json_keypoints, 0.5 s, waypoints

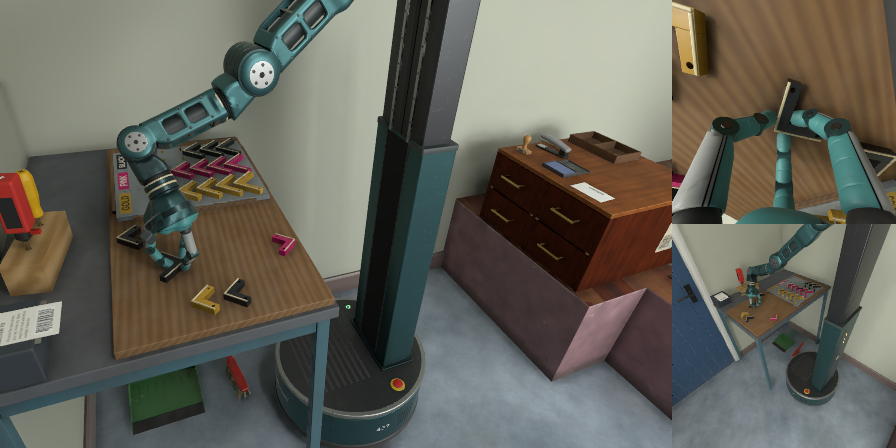R 527 157 896, 0 0 -100, 50 -87 0, 20, tips 0 -19 152, 15 9 153, -16 9 153. Base. Camera 559 945 1487, -37 -75 -55, -91 40 6
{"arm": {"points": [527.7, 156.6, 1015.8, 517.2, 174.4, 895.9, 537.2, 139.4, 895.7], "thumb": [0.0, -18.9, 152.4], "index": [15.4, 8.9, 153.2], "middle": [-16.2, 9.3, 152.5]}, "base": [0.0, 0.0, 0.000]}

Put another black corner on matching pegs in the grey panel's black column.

{"arm": {"points": [528.3, 156.7, 1019.0, 522.4, 166.4, 899.0, 533.3, 147.4, 899.0], "thumb": [0.0, -5.1, 145.8], "index": [-3.5, -2.1, 141.8], "middle": [1.4, -1.0, 141.9]}}
